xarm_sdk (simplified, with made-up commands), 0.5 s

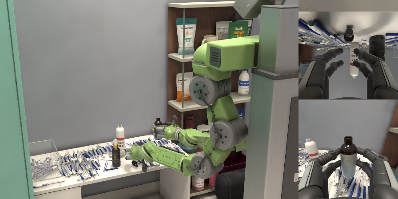R 652 140 148, 96 26 -9, 26 -97 0, 34, tips 18 -24 145, 18 26 146, -18 26 146, -18 -24 146. L 591 302 64, 91 -4 -41, 4 100 0, 25, tips 18 20 147, 18 -20 146, -18 -20 147, -18 21 147. Camera -1031 901 867, 88 -37 -29, -39 -92 -1
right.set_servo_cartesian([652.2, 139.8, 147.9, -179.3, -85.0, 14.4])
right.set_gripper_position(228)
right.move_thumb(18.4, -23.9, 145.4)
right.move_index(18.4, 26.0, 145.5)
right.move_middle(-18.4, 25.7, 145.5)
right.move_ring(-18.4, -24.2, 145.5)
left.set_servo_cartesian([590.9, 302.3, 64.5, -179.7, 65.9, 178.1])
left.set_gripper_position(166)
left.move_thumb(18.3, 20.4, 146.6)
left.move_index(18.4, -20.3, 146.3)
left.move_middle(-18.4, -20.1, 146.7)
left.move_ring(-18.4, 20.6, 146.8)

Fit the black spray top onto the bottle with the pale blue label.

right.set_servo_cartesian([650.3, 138.2, 127.8, -179.5, -84.9, 14.5])
right.set_gripper_position(127)
right.move_thumb(18.4, 8.2, 130.3)
right.move_index(18.4, -20.7, 119.0)
right.move_middle(-18.4, -20.9, 119.0)
right.move_ring(-18.4, 20.8, 121.3)
left.set_servo_cartesian([574.6, 301.7, 57.4, -179.8, 67.9, 178.0])
left.move_thumb(18.4, 21.0, 146.6)
left.move_index(18.4, -21.0, 146.2)
left.move_middle(-18.4, -20.4, 146.8)
left.move_ring(-18.4, 20.8, 146.9)
